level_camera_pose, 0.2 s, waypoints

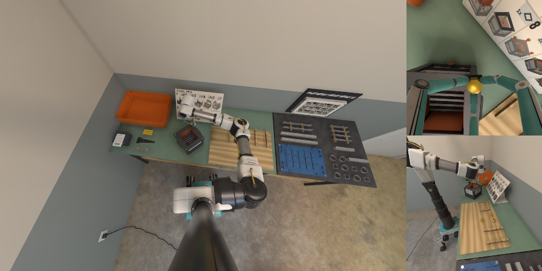R -105 1020 540, 0 100 0, 99 0 16, 25, tips 0 -18 199, 16 10 200, -18 9 200. Base. Camera 1974, 0 92 39, 100 0 0
R474755385500600500599500516025t500500500i500500500m500500500 B500500500

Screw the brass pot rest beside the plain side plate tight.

R474755385500600500600501502027t500498500m499500500
